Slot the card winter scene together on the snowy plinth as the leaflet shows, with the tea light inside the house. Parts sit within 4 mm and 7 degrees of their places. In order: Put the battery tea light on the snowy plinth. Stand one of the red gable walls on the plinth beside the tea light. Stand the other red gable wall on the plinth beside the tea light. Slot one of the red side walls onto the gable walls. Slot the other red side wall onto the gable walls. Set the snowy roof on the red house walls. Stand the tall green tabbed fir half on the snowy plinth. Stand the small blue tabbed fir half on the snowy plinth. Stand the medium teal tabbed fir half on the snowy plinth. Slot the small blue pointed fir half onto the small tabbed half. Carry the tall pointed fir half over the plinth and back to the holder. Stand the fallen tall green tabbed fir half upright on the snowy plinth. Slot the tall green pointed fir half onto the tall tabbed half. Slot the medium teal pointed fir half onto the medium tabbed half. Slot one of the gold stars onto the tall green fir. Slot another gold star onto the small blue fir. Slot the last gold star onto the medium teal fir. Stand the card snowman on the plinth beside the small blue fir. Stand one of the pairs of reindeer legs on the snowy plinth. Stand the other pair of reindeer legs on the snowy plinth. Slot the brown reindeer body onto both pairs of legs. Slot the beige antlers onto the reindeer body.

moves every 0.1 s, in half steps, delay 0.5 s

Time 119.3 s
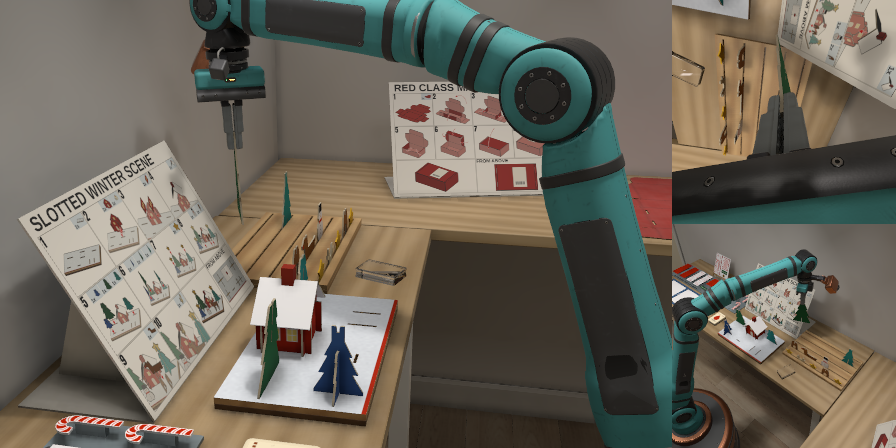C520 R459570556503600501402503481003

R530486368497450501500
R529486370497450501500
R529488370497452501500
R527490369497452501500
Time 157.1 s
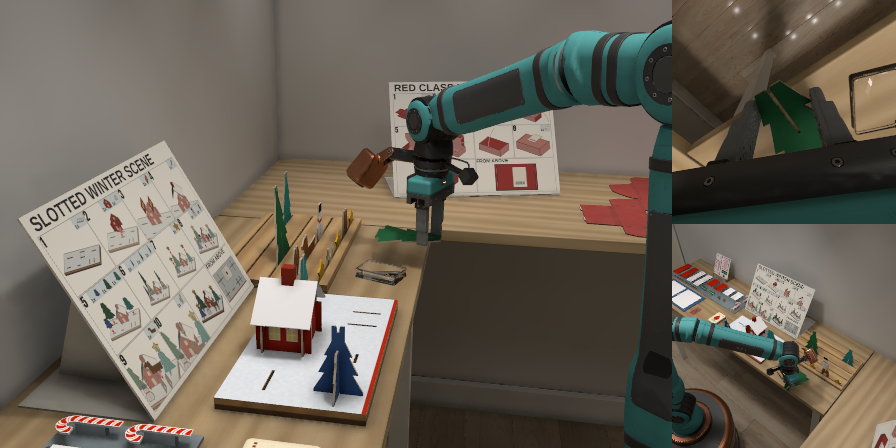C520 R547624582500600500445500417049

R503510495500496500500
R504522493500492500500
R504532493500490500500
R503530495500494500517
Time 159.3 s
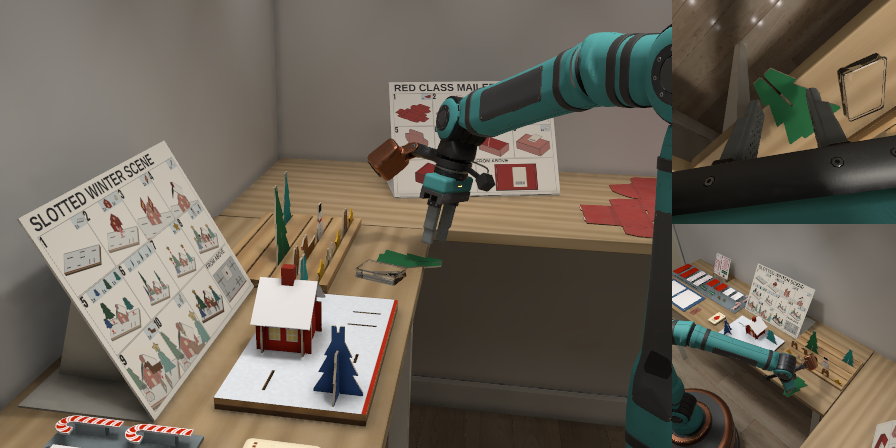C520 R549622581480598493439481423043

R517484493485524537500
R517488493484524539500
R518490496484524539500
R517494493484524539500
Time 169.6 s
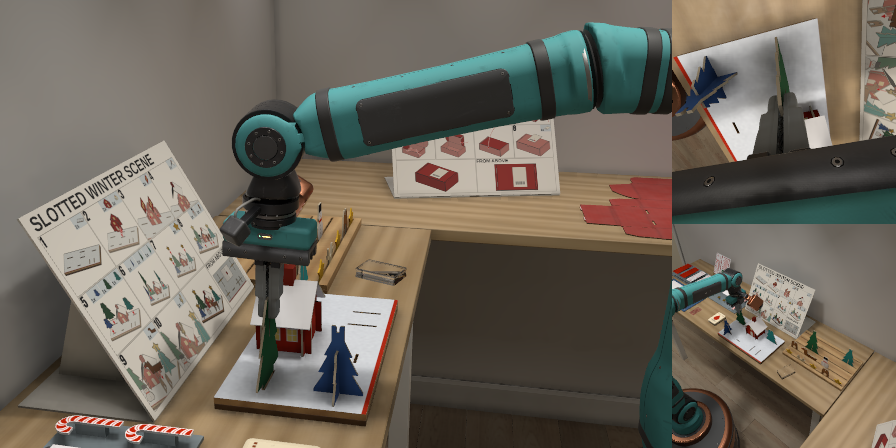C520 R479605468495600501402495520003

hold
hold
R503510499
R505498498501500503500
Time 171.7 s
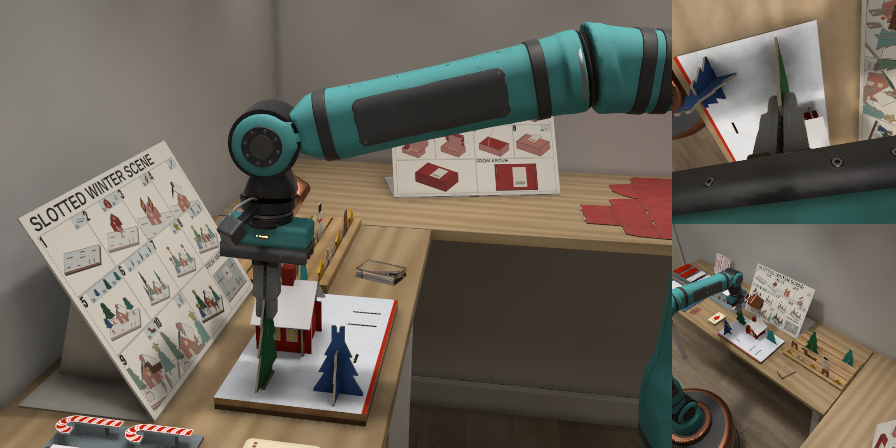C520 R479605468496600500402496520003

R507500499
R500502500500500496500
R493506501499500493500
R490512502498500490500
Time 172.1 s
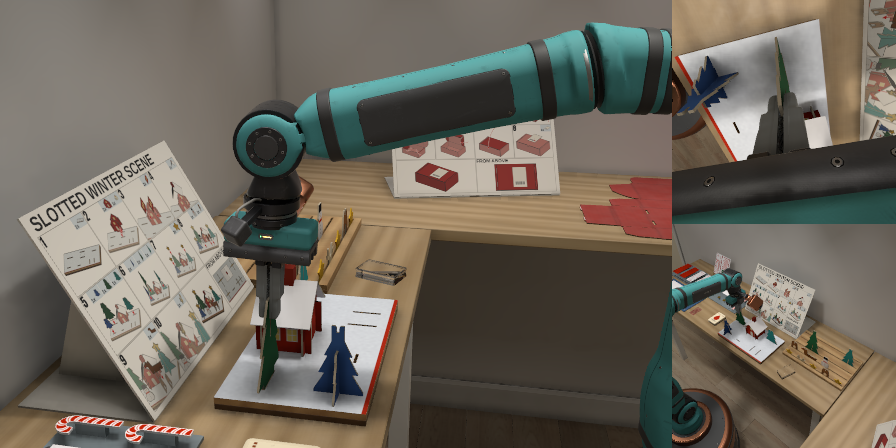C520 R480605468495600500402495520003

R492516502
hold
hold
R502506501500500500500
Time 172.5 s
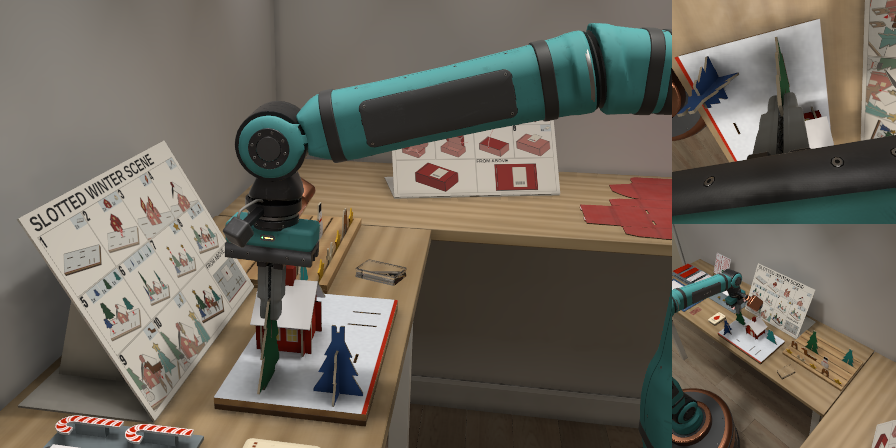C520 R480605468495600500402495520003

hold
hold
R502506501500500500510
R503506499500500500505
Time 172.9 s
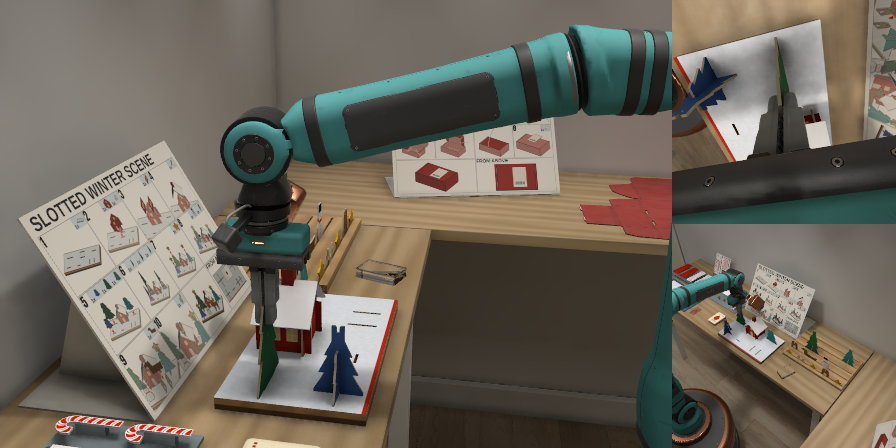C520 R478607468500600500402500520003

hold
R503498499
hold
hold
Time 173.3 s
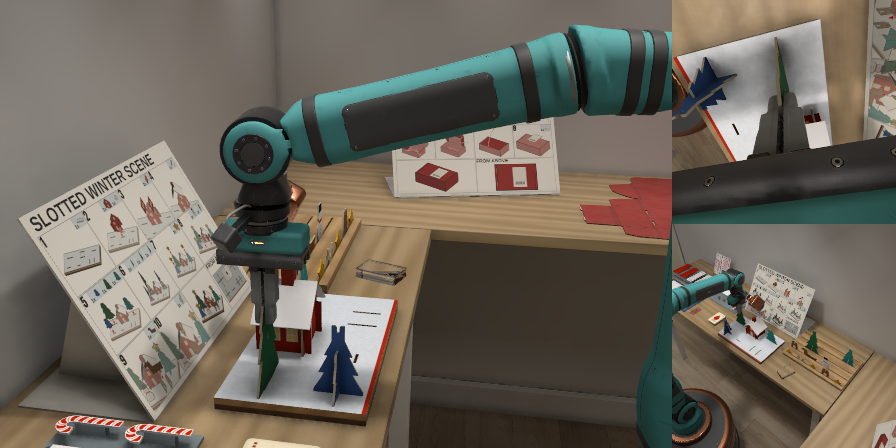C520 R478607468500600500402500520003

hold
hold
hold
hold
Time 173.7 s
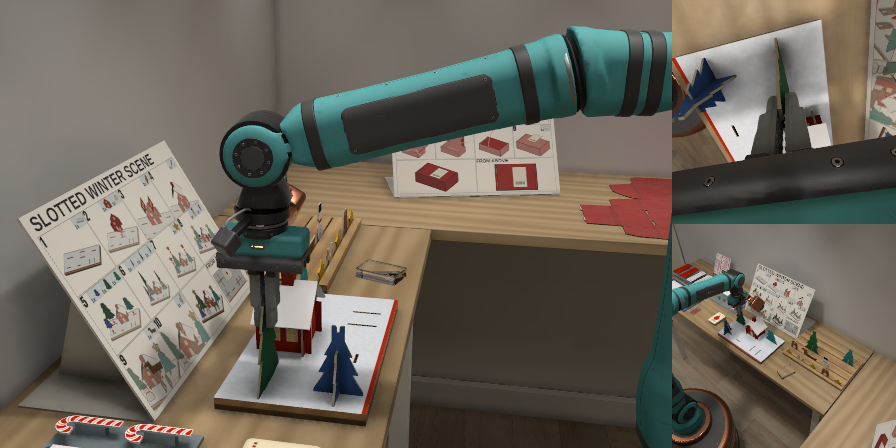C520 R478608468500600500402500520005

hold
hold
hold
hold
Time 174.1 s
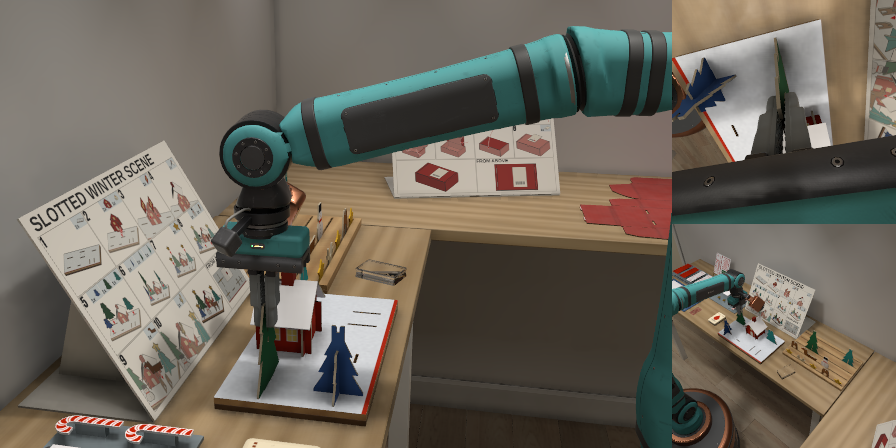C520 R478608468500600500402500520005

hold
hold
hold
hold
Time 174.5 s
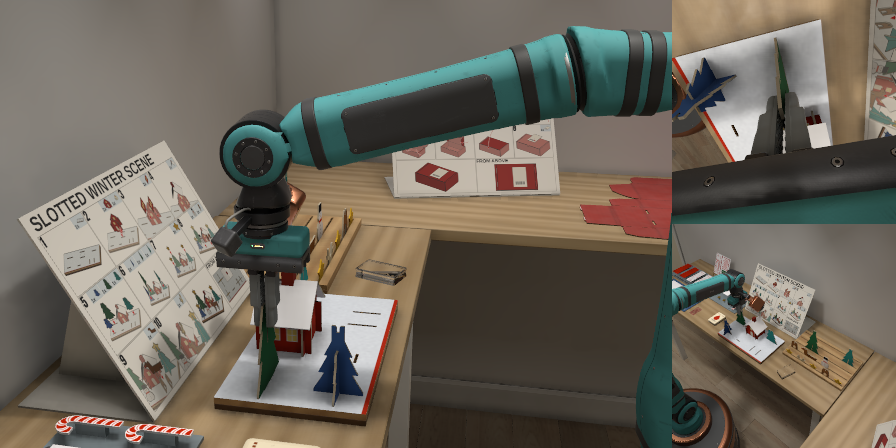C520 R478608468500600500402500520005

R503472504500500500517
R502444513
R503412533
R501398557
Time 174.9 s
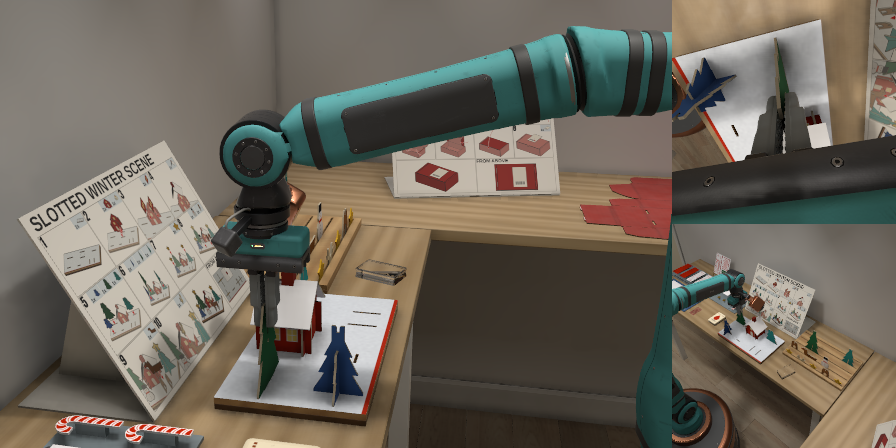C520 R478608468500600500402500520005

R500404584
R501416605
R501436621
R502450628
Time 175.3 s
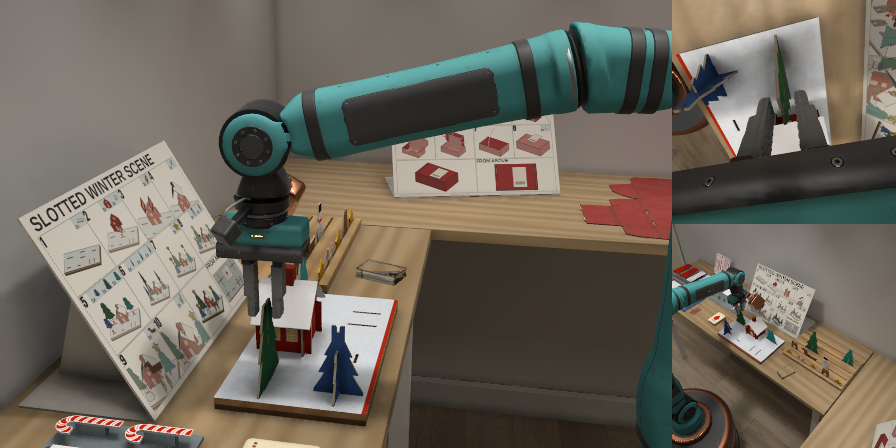C520 R478603469500600500402500520022

R501464634501500498500
R501472637
R501480637
R500486639
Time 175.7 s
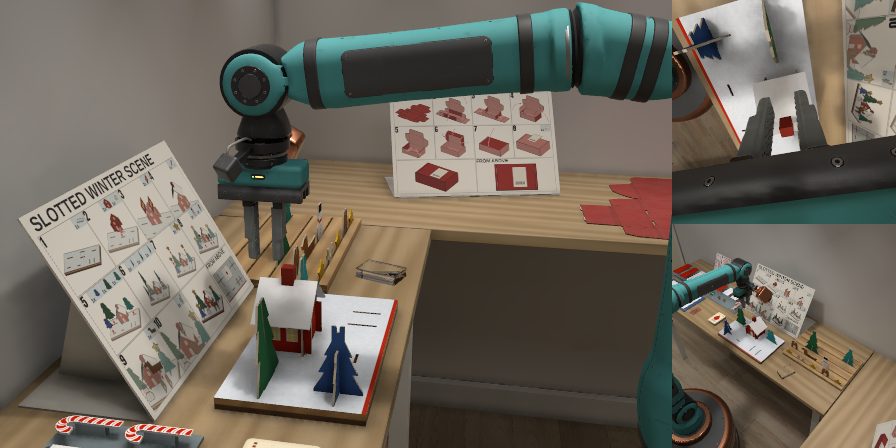C520 R478588483500600499402500520022

R500490639
R500492639501500498500
R502494640
R502496640
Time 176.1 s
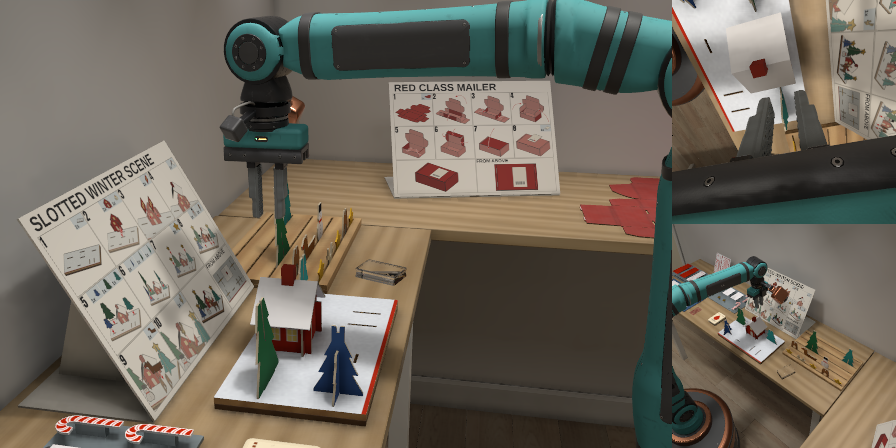C520 R477582505501600499402501520022

R502498640
R500498639
R501502637
R500506636501500498500
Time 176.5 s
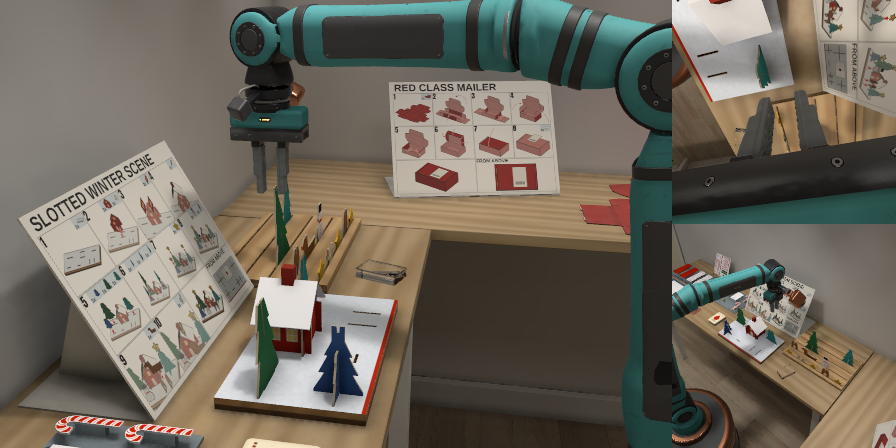C520 R477580525501600499402501520022

R501516634
R499528629
R501542605
R502548576
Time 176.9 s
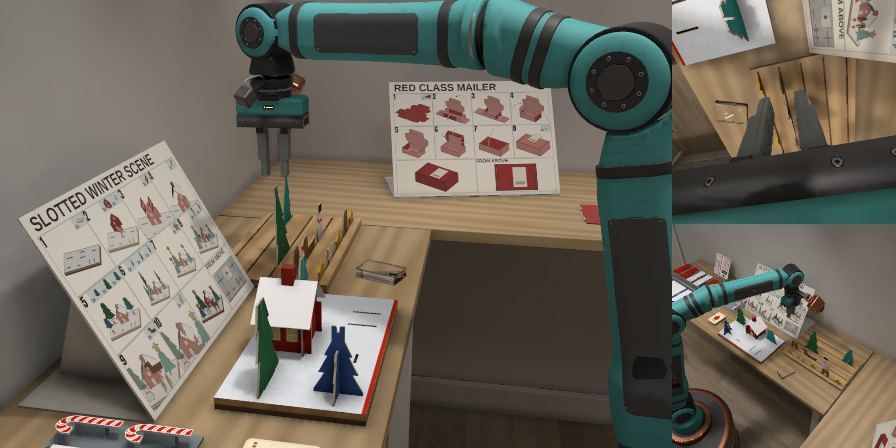C520 R476580551501600499402502520022

R502538542503500499500
hold
hold
hold
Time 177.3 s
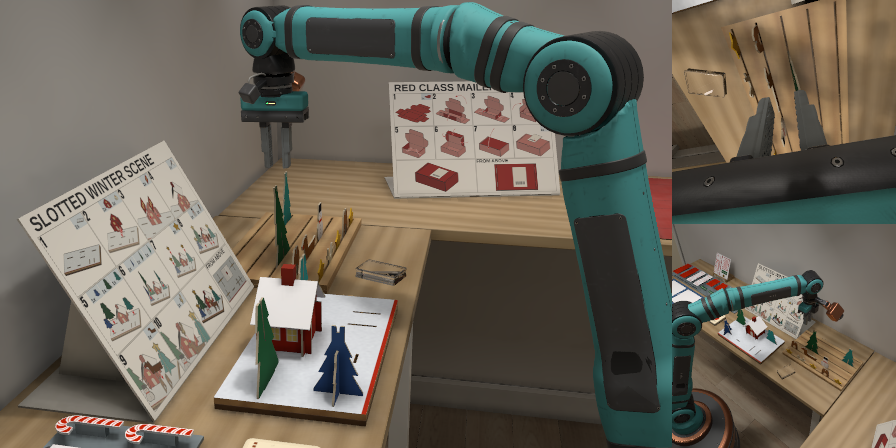C520 R476583574502600498402503520022

hold
hold
hold
R498496495
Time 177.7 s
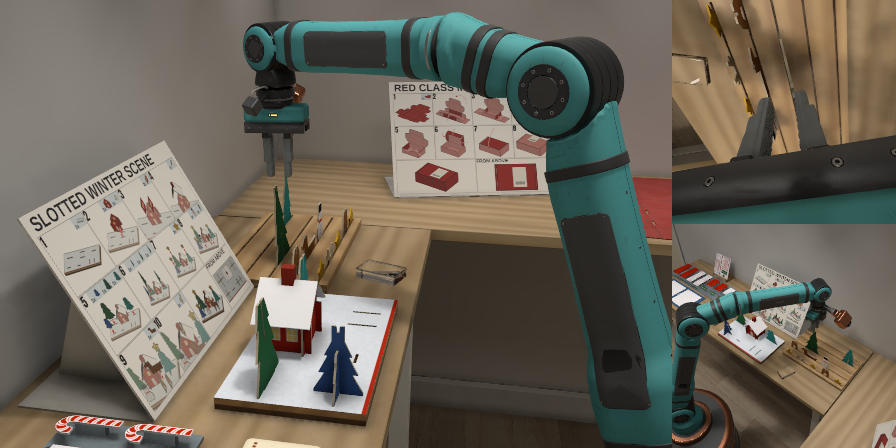C520 R476590582503600499402503520022

R499496493
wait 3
R490504502498502495500
R484512505498502487500
R485532503
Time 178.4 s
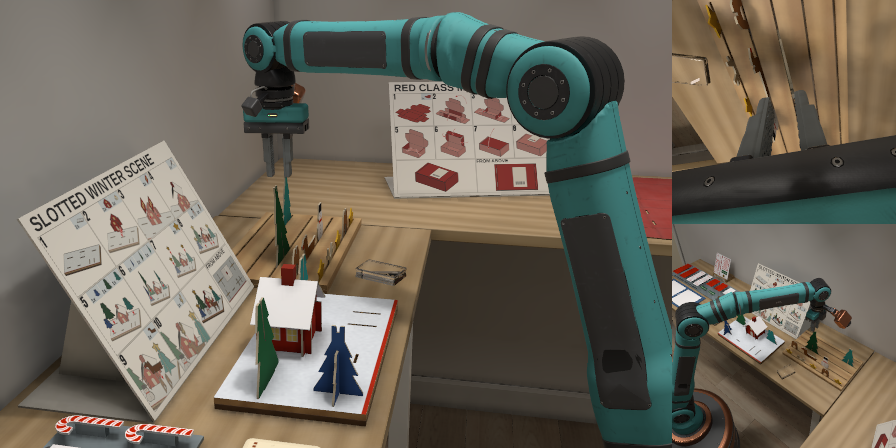C520 R476590582503600499402503520022

R493550501
R505556496
R507554495
R504538497500500500500
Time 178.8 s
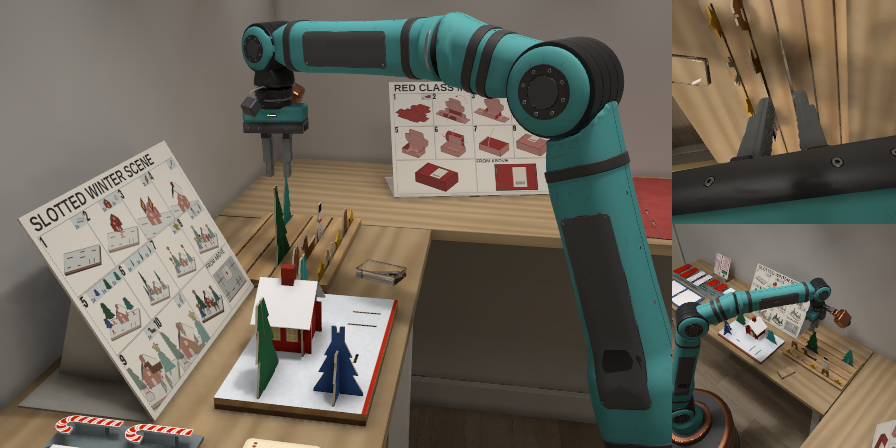C520 R476589581503600499402503520022

hold
hold
R502498496500500500478
hold
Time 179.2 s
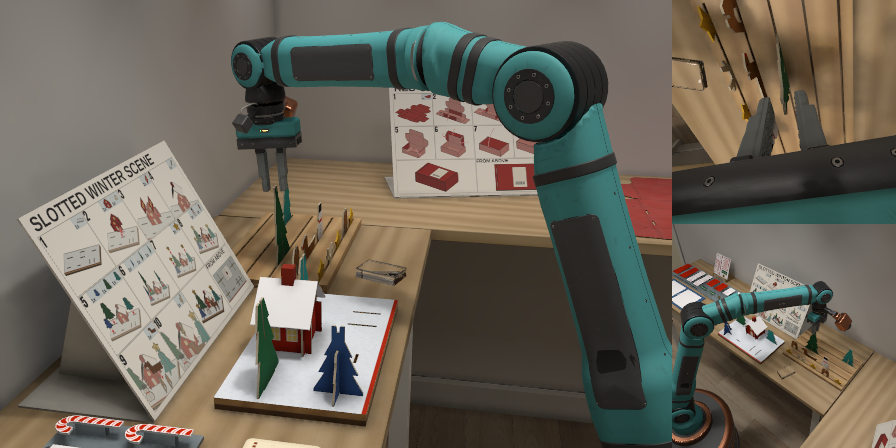C520 R474598582508600498403508521022

hold
R501498498
hold
hold
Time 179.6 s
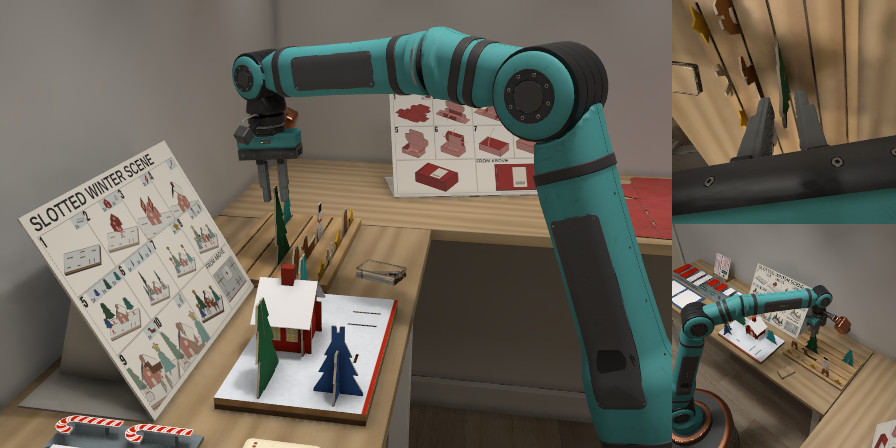C520 R474602582508600498403509521022

R502470496
R501438494500498500500
R501400478500492500500
R502382458502484501500
R501382430501472503500
R504392407501464503500
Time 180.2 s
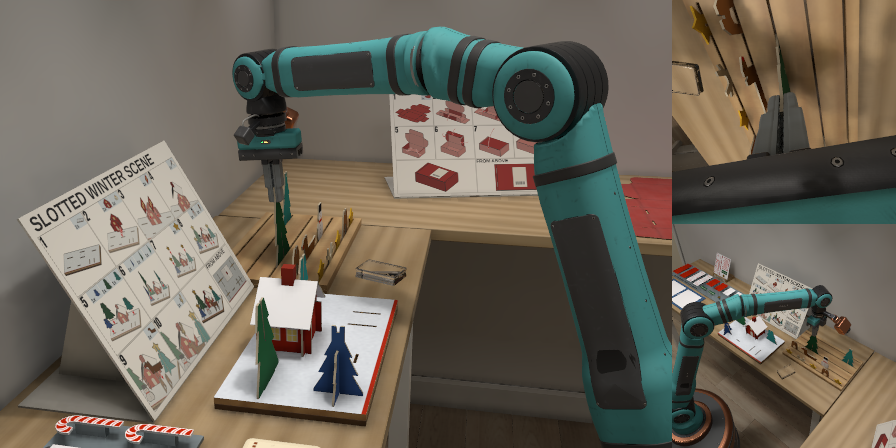C520 R474602582509600498403509520003

R502412390499458502500
R504428379499454502500
R504444375498452504500
R505456373498450504500
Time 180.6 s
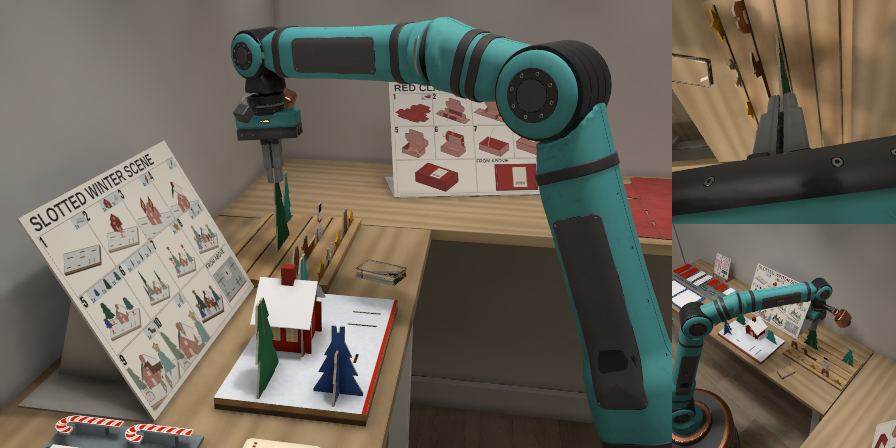C520 R474592580509600498402509518003

R505464373498450504500
R503472372498450504500
R503478372498452504500
R505480373498452504500
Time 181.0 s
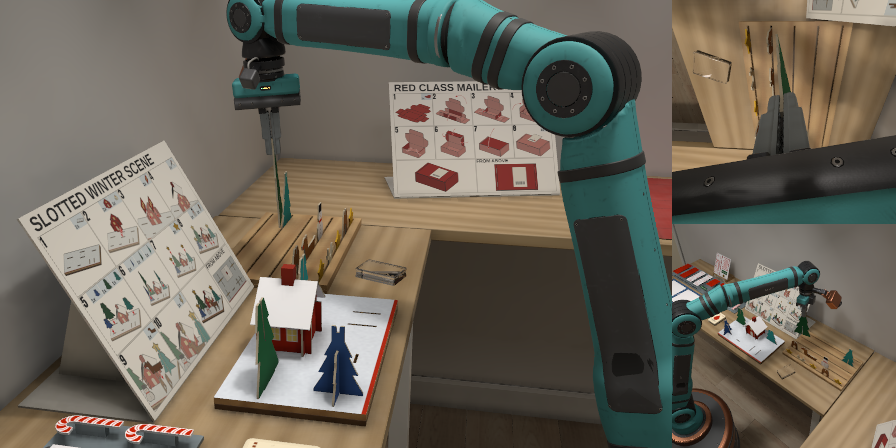C520 R475575566508600500400508498003

R505482373498452504500
R504484375498450504500
R504484375496452503500
R504486375496452503500
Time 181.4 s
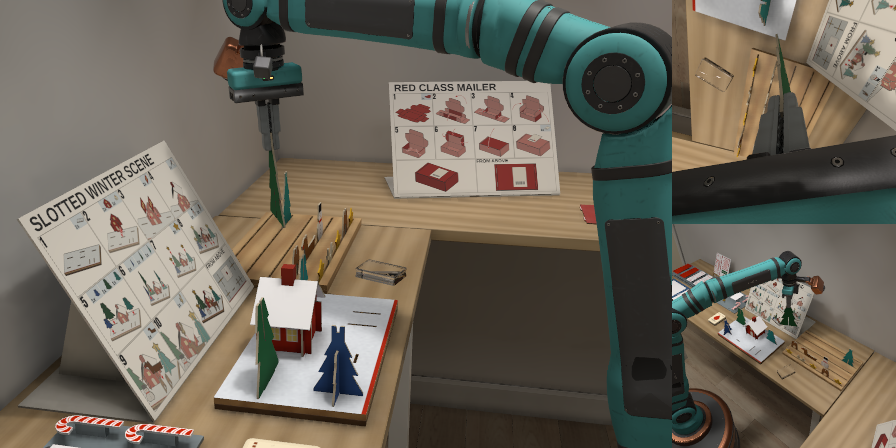C520 R475567542506600502406506466003

R505488373496452503500
R505488373496450503500
R505490373496450503500
R505494373496450503500
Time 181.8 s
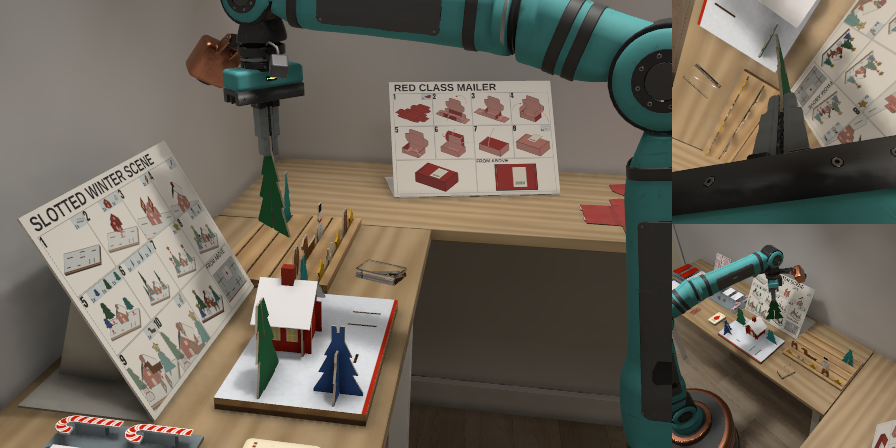C520 R476565521503600503419504441003

R505500373497452501500
R504508378497452501500
R503520393497458501500
R503532413495466502500
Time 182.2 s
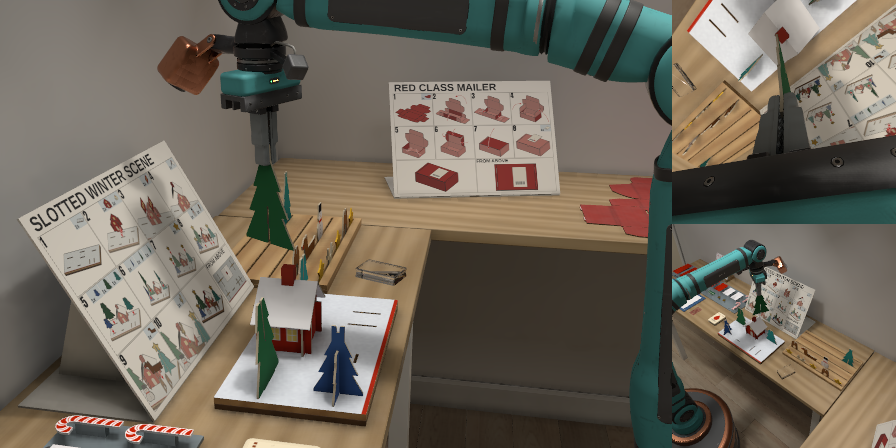C520 R477563503502600502436503423003

R503530445496480500500
hold
hold
hold
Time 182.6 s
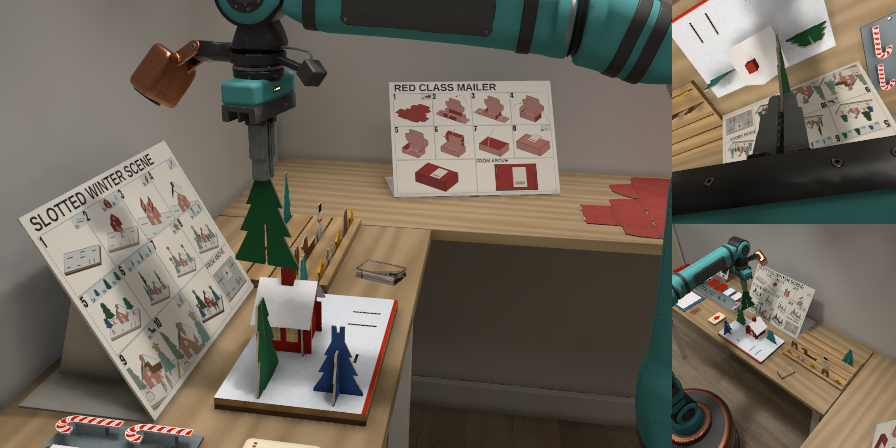C520 R478563480501600502464502407003

hold
hold
hold
R504498502
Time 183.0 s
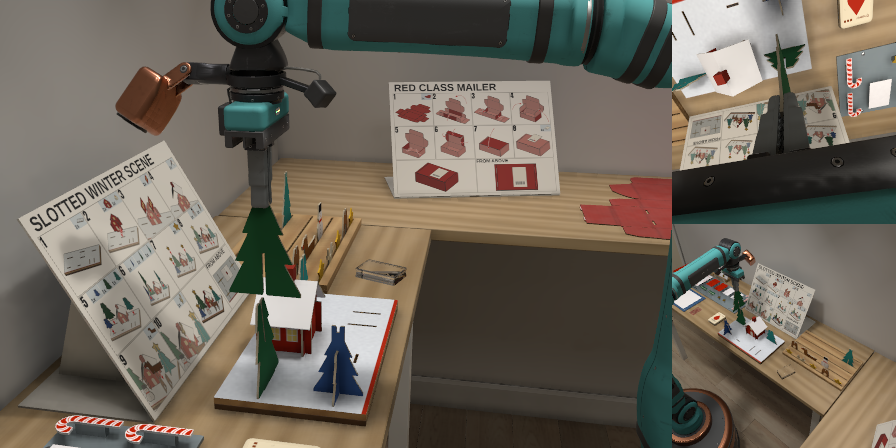C520 R478568468500600500479500402003

R504498505
hold
R504498502
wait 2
R495498502500498500500
R489500503
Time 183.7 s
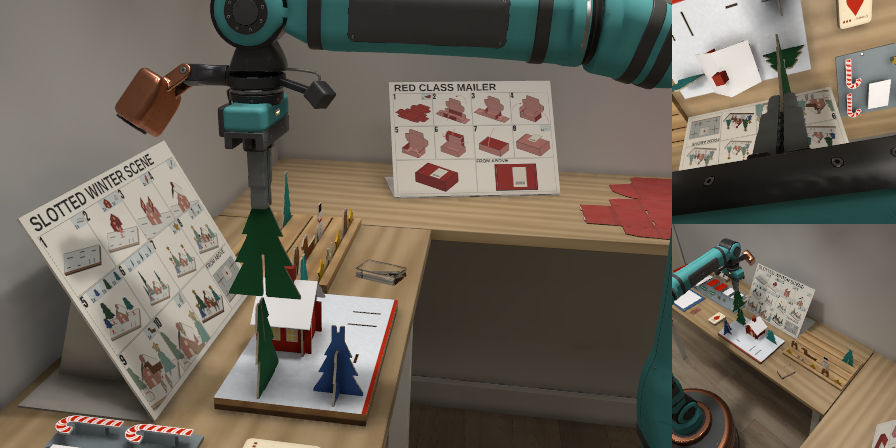C520 R478568468500600500479500402003

R489506503
R495510502499498502500
R500514500
R503514499
R503512499
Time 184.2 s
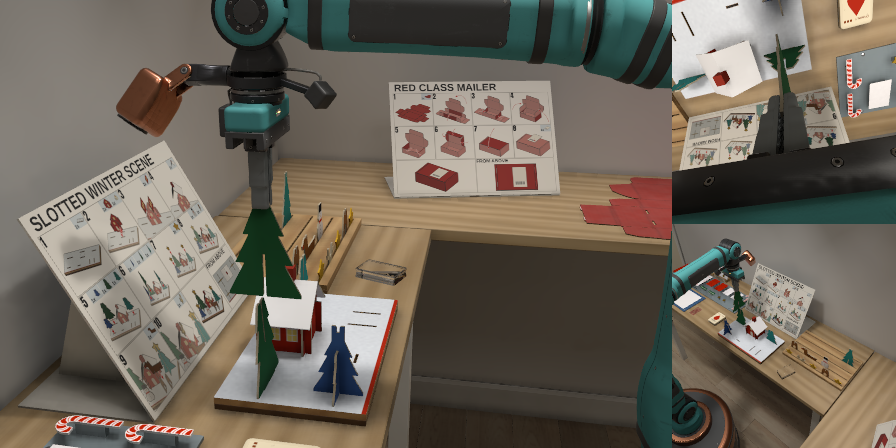C520 R478568468500600500479500402003

hold
hold
hold
hold
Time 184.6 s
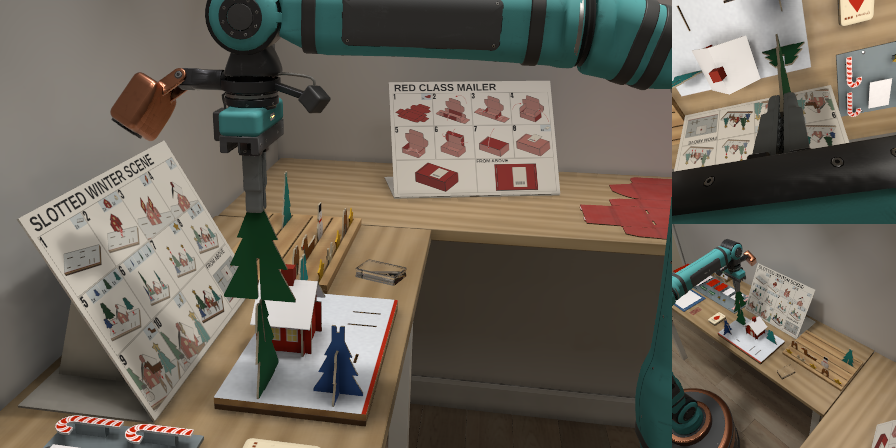C520 R477569469500600499480499402003

R505504498
R510510498
R513514498
R513516498
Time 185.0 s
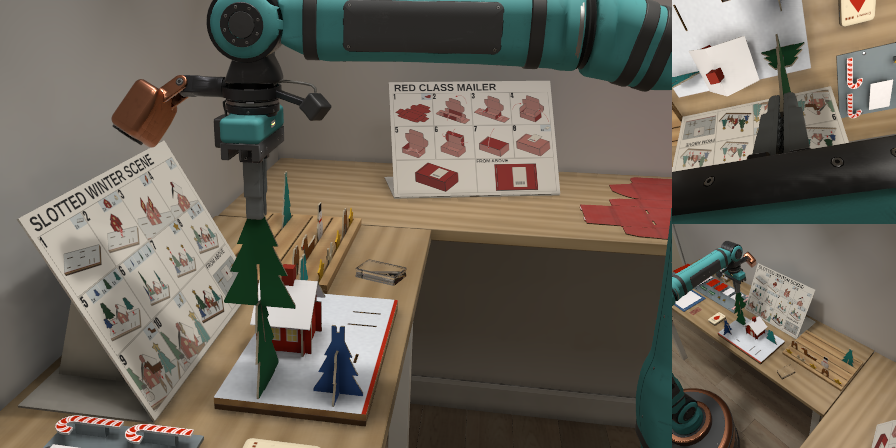C520 R477571469500600499481499402003

R510524498
R507534499
R504542500
R502546501
R502548501
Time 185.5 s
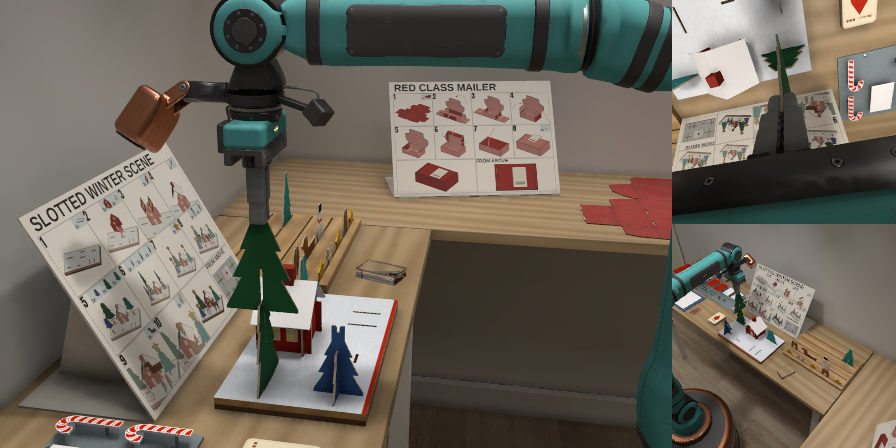C520 R478573468500600499481499402003

R502548501
R503550499
R503548499
R503550499
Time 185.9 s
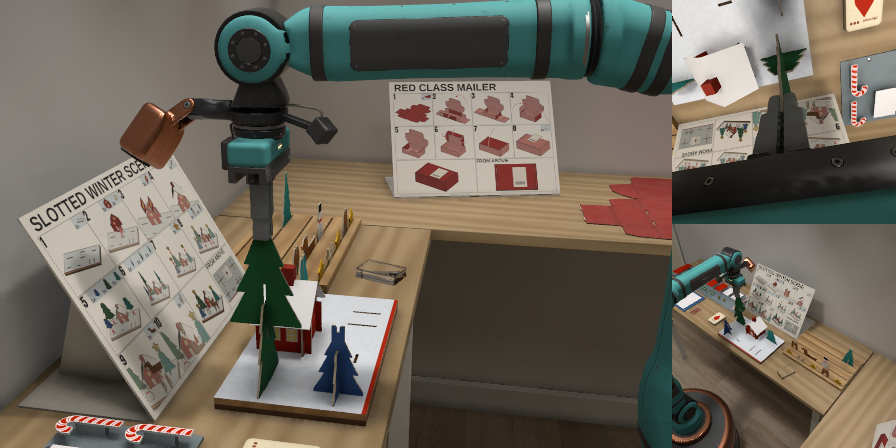C520 R478579468500600499481499402003

R502548501
R504548502
R502542501
R503528499
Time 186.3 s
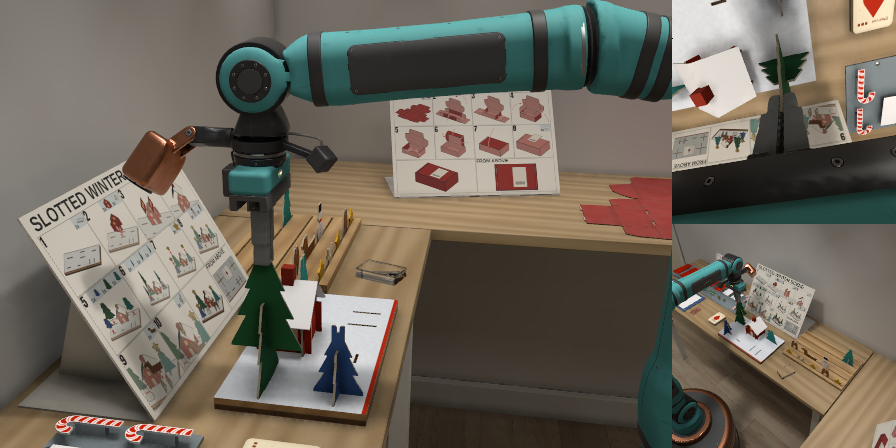C520 R478588468500600499480499402003

hold
R503502499
hold
hold
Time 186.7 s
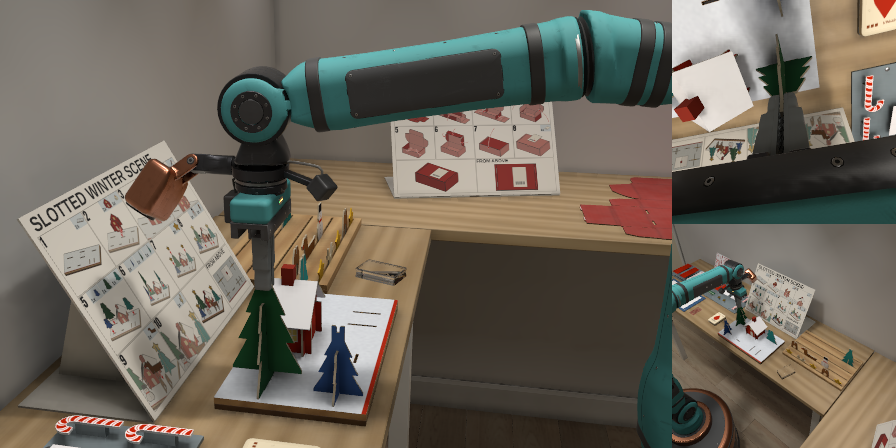C520 R478595468500600499481499402003

R502498501500500500519
hold
hold
hold
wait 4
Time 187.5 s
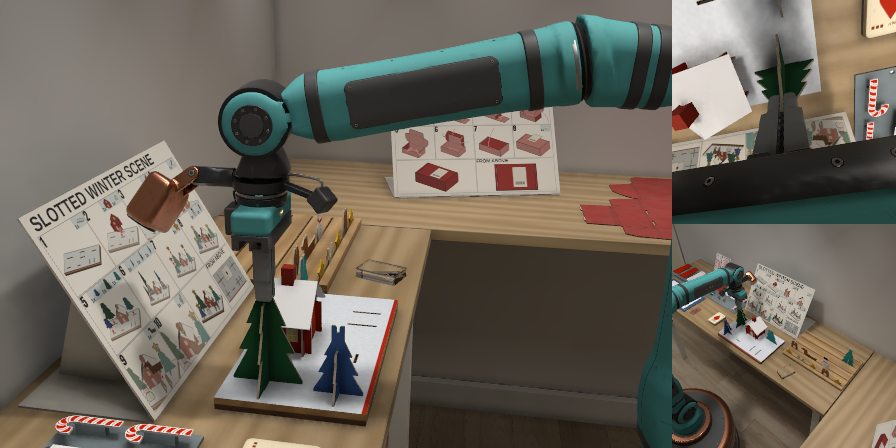C520 R478599468500600499480499402003

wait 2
R502470501
R502442505500502500500
R503414524500508500500
R504406552500514500500
R503422588500524500500
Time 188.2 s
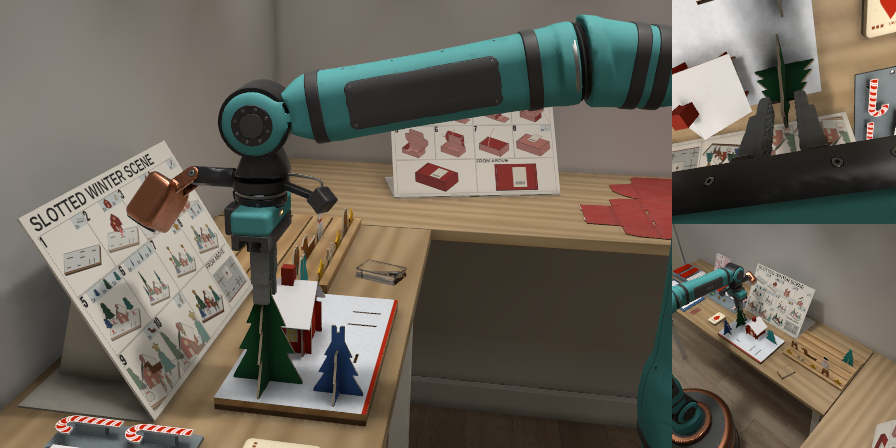C520 R478599468500600499481499402022

R502444615500530500500
R502472631500536500500
R501490637501538498500
R502502640503540499500
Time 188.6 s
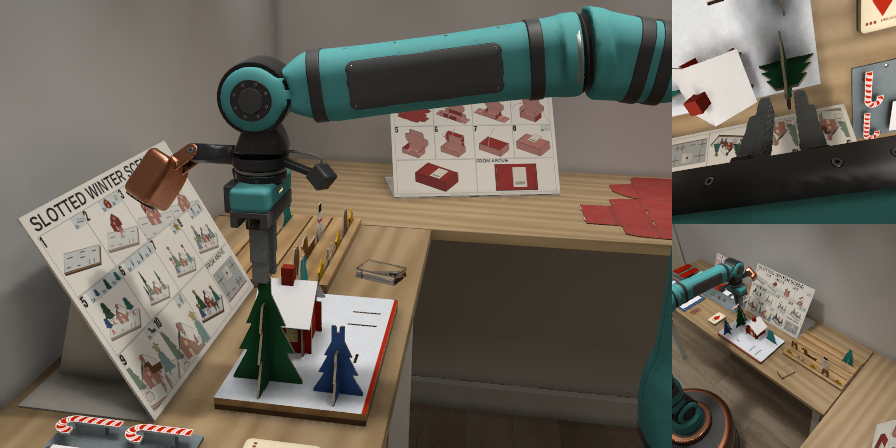C520 R478590470500600499478499402022

R501508641503540499500
R501510641502538501500
R501512641502538501500
R501512641503538499500
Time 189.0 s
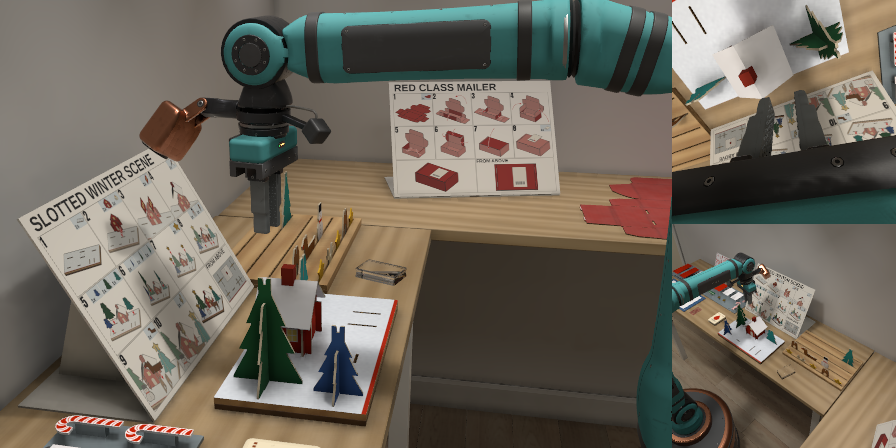C520 R478581489500600499462499408022

R501512641503538499500
R502512640503538499500
R502512640502538501500
R502512640500540500500
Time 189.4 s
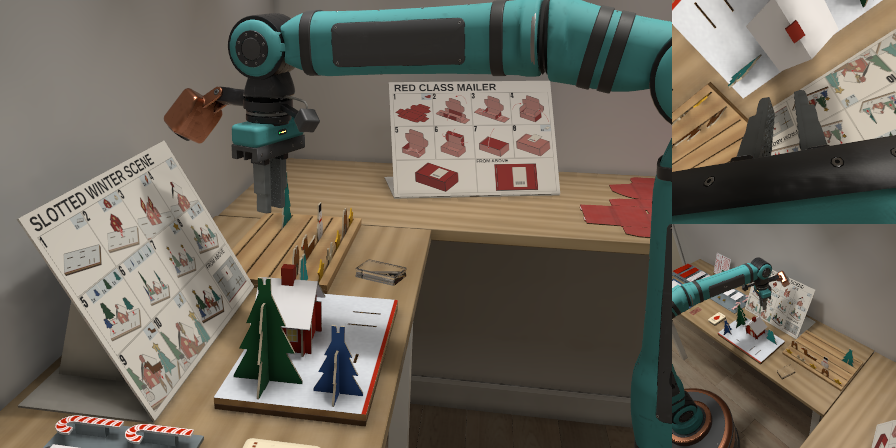C520 R478582512500600499442499418022

R501512641500540500500
R499512640501540498500
R500512639503538499500
R501510637503538499500
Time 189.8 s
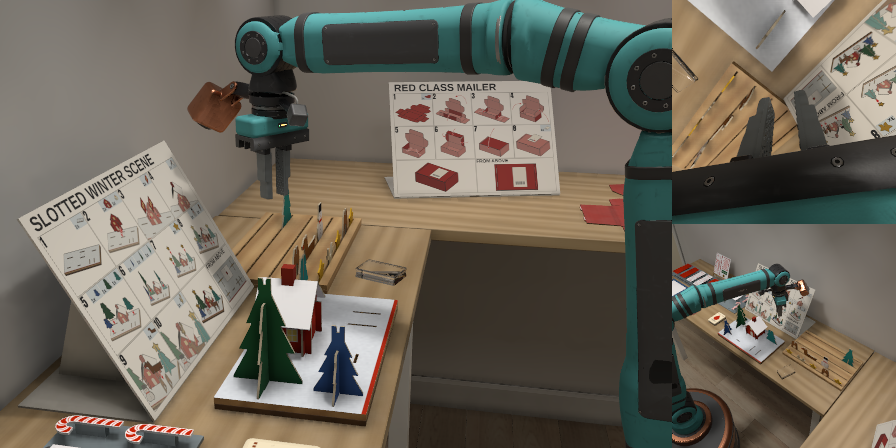C520 R477584535500600499426499433022

R503510638503538499500
R500510639503538499500
R500510639501538498500
R500510639500538500500
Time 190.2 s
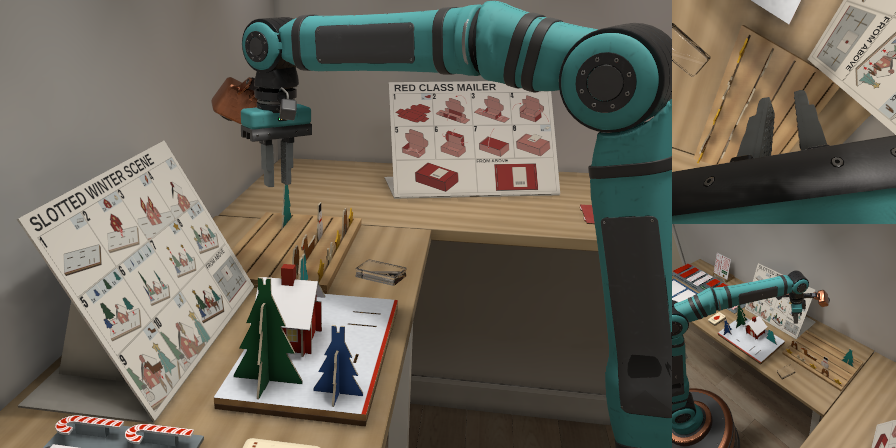C520 R477586559500600499412499452022

R501510637500538500500
R501510637502538501500
R500512636503538499500
R500514636503538499500
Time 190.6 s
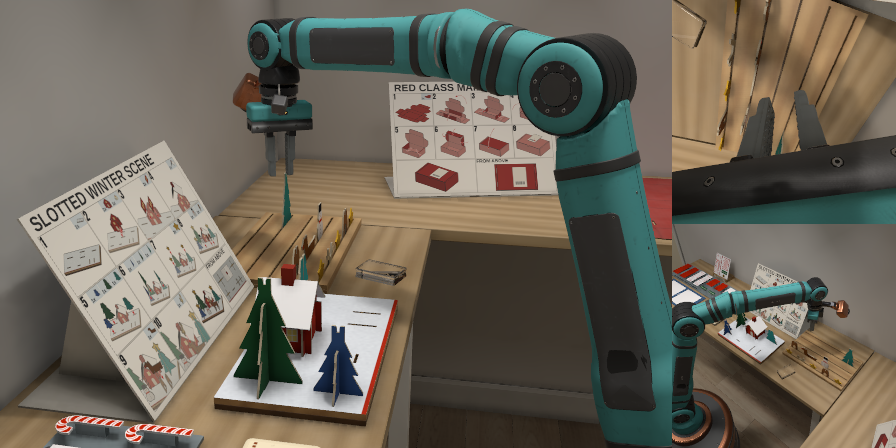C520 R477588579500600500405500470022

R500518632501538498500
R502524615500532500500
R501528591502526501500
R502522556502516501500
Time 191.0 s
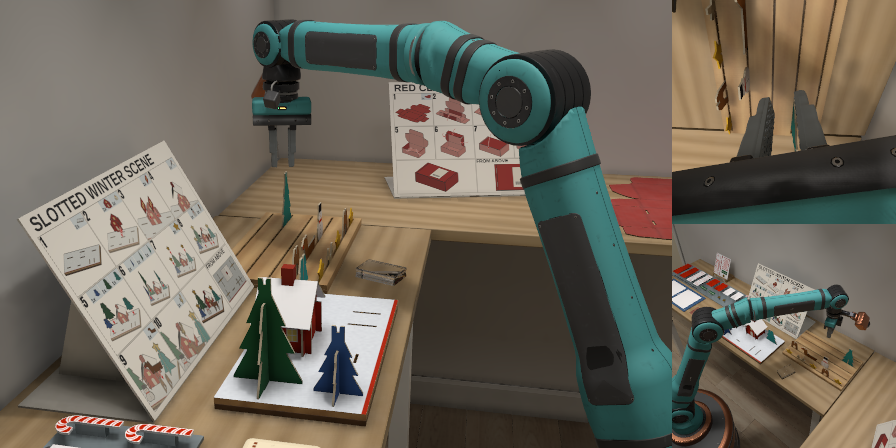C520 R476590602500600499400500492022

hold
hold
hold
hold
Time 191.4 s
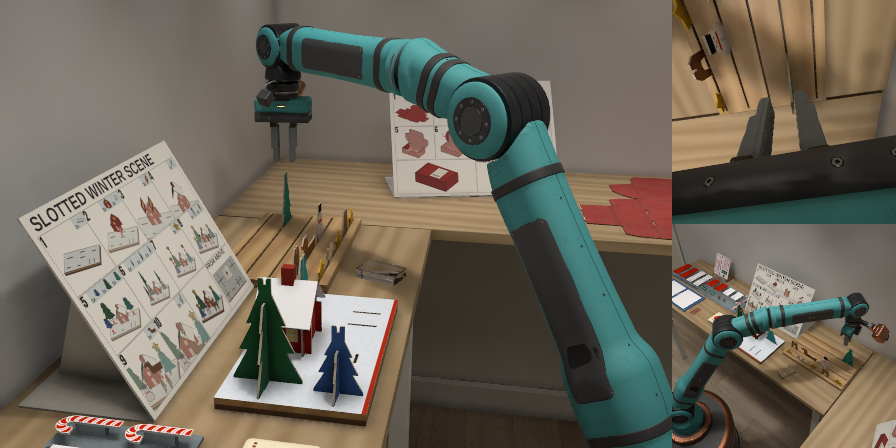C520 R475594627500600499401500515022

hold
hold
hold
R500496496
